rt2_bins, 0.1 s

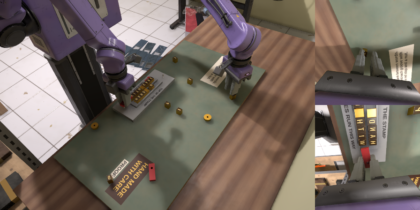R 388 -106 70, 0 0 -100, 99 14 0, 17. L 656 167 62, -1 0 -100, -91 41 1, 19. Camera 871 -423 687, -46 46 -76, 76 64 -8

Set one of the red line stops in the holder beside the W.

0 128 128 128 128 127 127 234 128 128 128 128 128 128 204
